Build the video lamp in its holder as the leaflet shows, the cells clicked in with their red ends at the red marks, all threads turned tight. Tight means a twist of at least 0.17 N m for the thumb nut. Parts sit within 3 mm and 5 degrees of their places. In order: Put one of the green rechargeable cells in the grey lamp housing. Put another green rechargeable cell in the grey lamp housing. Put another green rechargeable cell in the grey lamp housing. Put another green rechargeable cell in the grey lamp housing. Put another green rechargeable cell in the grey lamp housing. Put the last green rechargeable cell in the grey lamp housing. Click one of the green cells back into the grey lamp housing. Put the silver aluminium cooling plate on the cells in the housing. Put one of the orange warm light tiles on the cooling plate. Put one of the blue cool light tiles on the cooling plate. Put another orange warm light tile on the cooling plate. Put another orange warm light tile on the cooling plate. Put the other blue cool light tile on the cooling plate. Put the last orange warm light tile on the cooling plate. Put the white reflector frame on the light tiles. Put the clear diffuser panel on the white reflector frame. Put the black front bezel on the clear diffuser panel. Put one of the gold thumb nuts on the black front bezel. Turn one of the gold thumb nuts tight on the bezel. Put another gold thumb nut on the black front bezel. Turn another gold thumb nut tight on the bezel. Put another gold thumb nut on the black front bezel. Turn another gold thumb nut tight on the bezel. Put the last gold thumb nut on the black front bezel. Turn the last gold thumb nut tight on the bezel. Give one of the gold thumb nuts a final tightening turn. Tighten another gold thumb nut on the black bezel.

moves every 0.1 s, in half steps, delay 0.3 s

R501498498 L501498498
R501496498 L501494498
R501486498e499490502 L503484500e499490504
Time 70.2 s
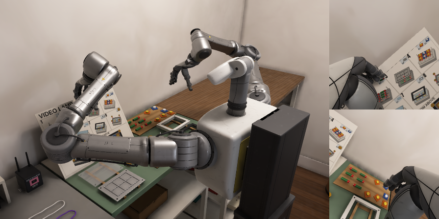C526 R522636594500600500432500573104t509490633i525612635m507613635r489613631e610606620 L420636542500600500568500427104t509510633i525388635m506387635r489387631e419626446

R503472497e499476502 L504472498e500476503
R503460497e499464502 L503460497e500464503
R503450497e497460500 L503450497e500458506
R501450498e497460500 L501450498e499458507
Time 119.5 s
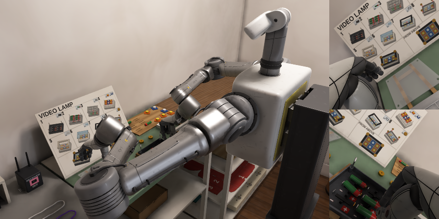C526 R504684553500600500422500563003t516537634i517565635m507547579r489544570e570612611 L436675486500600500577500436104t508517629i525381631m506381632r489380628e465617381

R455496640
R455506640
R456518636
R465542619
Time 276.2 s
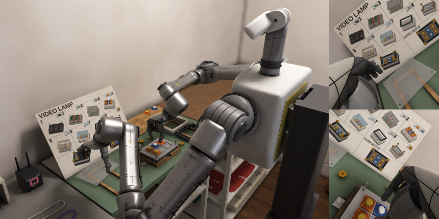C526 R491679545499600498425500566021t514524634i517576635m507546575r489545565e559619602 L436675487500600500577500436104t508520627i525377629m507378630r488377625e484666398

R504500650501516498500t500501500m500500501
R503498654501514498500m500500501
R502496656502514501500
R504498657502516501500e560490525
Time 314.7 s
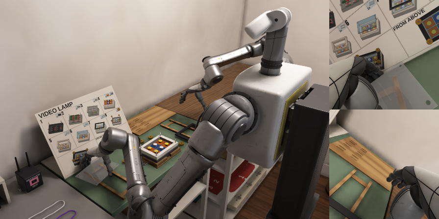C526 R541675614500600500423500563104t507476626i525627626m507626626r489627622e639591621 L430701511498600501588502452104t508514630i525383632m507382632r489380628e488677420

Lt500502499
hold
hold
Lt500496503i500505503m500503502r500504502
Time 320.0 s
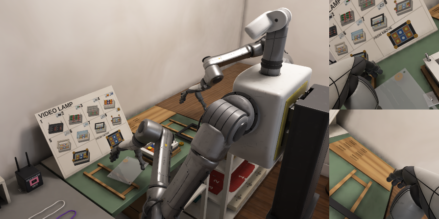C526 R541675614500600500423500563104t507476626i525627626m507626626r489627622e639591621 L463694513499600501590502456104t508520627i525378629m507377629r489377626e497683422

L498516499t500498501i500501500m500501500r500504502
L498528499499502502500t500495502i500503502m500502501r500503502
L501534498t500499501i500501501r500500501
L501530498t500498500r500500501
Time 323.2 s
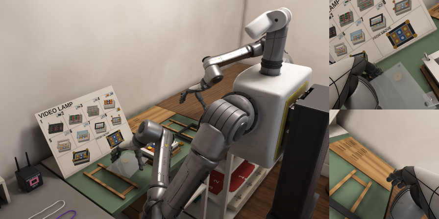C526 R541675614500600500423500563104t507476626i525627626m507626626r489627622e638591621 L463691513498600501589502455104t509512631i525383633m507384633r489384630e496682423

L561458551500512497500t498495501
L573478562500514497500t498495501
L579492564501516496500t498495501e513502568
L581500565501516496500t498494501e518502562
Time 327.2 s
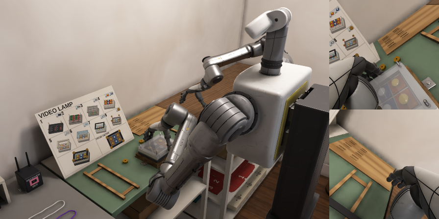C526 R541675614500600500423500563104t507476626i525627626m507626626r489627622e638591621 L496692547503600501577498437104t508513631i525383632m506384633r489384630e500683454

Lt498495500
R500498494i500499500r500500501 Lt498497500i500502501r500501500
R499498483t500501500i500499501m500499501r500499501 Lt500499500i500501500m500501500
R498506465 L500498497t500501500i500500499m500499500r500499500
R496528436502502501500 Lt500501500
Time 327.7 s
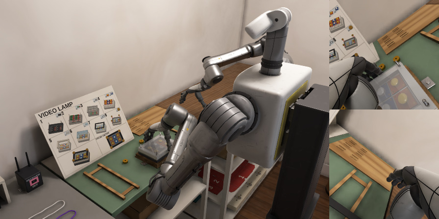C526 R541675614500600500423500563104t507476626i525627626m507626626r489627622e638591621 L496692547503600501577498437104t509513631i525383632m506384633r489384630e500683454

R491550414 L500496494t500501499i500499499m500499499r500499499
R489568404502502501500 L498490493t500502499i500498500m500498499r500499499
R491570411502502501500 L492478488t500504497i500496498m500496497r500496497
R494554435 L478458476t499508496i500493495m500493495r500491494
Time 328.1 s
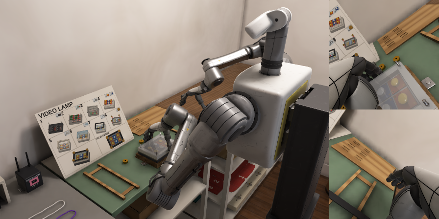C526 R540679605499600501423499564104t507477626i525626627m507625627r489626623e632598622 L496692547503600501577498437104t508514631i525382631m507383633r489383630e500683454

R498532462502500501500 L461438457t499507497m500493495e464482490
R500514482 L440426434
L422422416499500502500r500498499
L405424399t500501500
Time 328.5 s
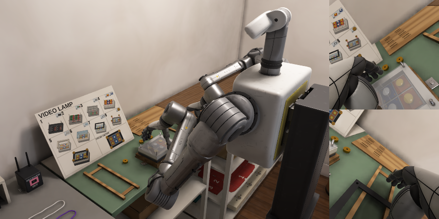C526 R538692590499600501424498565104t507477626i525626627m507625627r489626623e624612622 L493686544503600501577498437104t508520627i525377628m507377629r489377625e496681453

L392430389499500502500e442468420
L388450382
L387470379499500502500
L389486380
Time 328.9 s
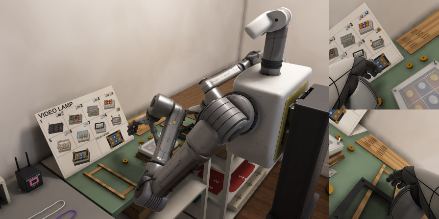C526 R538693588498600501424498565104t507477626i525626627m507625627r489626623e623613622 L475670525503600501577499436104t507524626i525374626m507374627r489373623e485676440

L389494380
L389500383499500504500
R501498498 L395500388
L405498399
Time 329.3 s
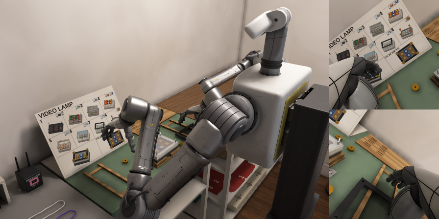C526 R538693588498600501424498565104t507477626i525626627m507625627r489626623e623613622 L451665500502600501577499436104t507524626i525374626m507374627r489373623e481670415

L420498415
L441498437500498503500
L461498457
L481498476
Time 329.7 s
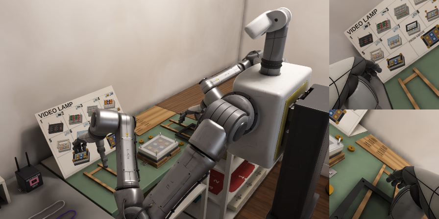C526 R538693588498600502424498565104t507477626i525626627m507625627r489626623e623613622 L429665478501600500577499436104t507524626i525374626m507374627r489373623e483664397

L493500489
hold
hold
hold
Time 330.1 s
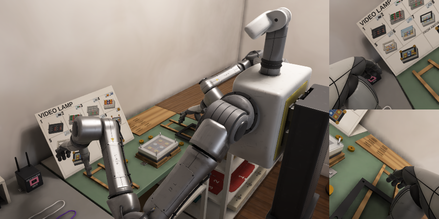C526 R538693588498600502424498565104t507477626i525626627m507625627r489626623e623613622 L422665469501600501577500436104t507524626i525374626m507374627r489373623e484662393

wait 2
R503500500
R504500501 L504496501
hold
L503498500
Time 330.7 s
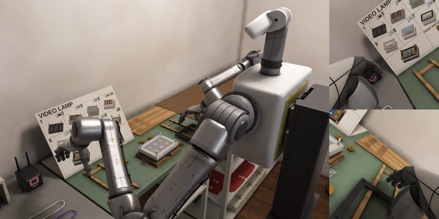C526 R538693588498600502424498565104t507477626i525626627m507625627r489626623e623613622 L421665469500600500577500436104t507524626i525374626m507374627r489373623e484663393

hold
Rt500501500i500498501
R500504500t501504502i500494504m500496503r500496503
R500512500t501505503i500494504r500495503
R501524498i500495503m500495503r500495503
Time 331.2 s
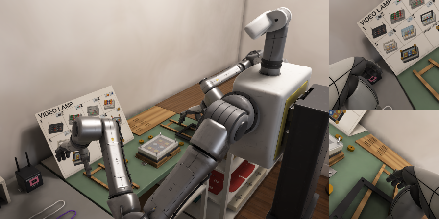C526 R538693588498600502424498565104t507478626i525625627m507625627r489626623e624613622 L422665470500600500577500436104t507524626i525374626m507374627r489373623e484663393

R501534498t500501500m500496502r500496503
R501534498t500499499
R501526498t500499499m500499501
R501514498t500502501
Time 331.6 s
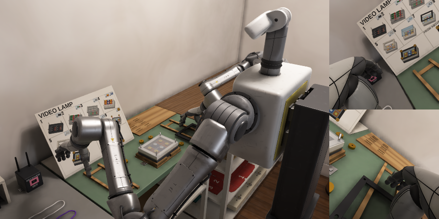C526 R538698588499600502424498565104t508482629i525619631m507620631r489621627e623616622 L422665470500600500577500436104t507524626i525374626m507374627r489373623e484663393

Rt500505502i500497501
R503500500500502500500t500501500i500499500
R503498500t500500501i500501500
hold
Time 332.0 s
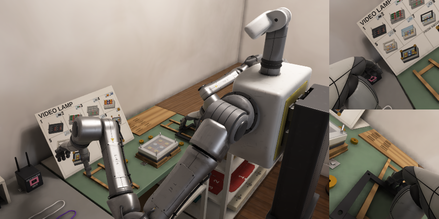C526 R538702588498600502424498565104t508484629i525618632m507619632r489619628e623619621 L422665470500600500577500436104t507524626i525374626m507374627r489373623e484663393

Rt500499500i500500501m500499500r499498501
Rt500504501i500495502m500496502r499495503
Rt501506503i500494503m500495503
Ri500497502
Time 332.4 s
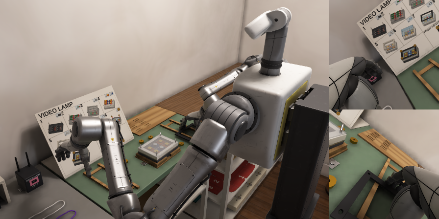C526 R538702588499600502424498565104t508483630i525619632m507619632r489619629e623619621 L422665470500600500577500436104t507524626i525374626m507374627r489373623e484663393

Rt500505501i500496501m500501499r500496501
Rt500510502i500493502m500501498
Rt500512502i499492502m500499499r500497501
Rt500512502
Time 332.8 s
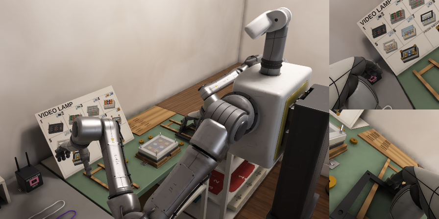C526 R538702588499600501424498565104t508484631i525617633m507615634r488615631e623618621 L422665470500600500577500436104t507524626i525374626m507374627r489373623e484662393

R501498498t500510502
R501488498t499509502i500491503r501495501
R501478498t499508501
R503480500t499508501
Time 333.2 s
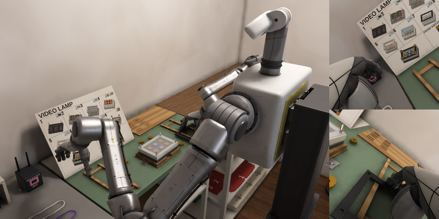C526 R538702588499600502424498565104t509488631i525617633m506616633r488616631e623619621 L422665470500600500577500436104t507524626i525374626m507374627r489373623e484663393

R503490500t499508501r500495501
Rt499508501i499490503
Rt499507501m500497500
R501498498t498507501i499491503
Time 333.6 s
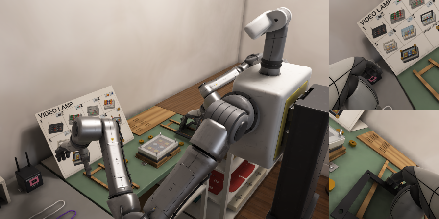C526 R538699588499600502424498565104t509488631i525617633m507616633r489615631e623617622 L422665470500600500577500436104t507524626i525374626m507374627r489373623e484663393

R501490498t498506501m500498500
R501476498t498506501r500496501
R495454491t498506501
R482434477t498506501
R459428455500498500500t498506501
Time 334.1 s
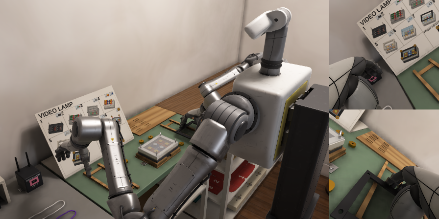C526 R538697588499600501424498565104t508487631i525617633m507616633r489615631e623615622 L422665470500600500577500436104t507524626i525374626m507374627r489373623e484663393

R436436430t498506501
R418458411t498506501
R411482401t498506501
R407494396500498500500t498506501
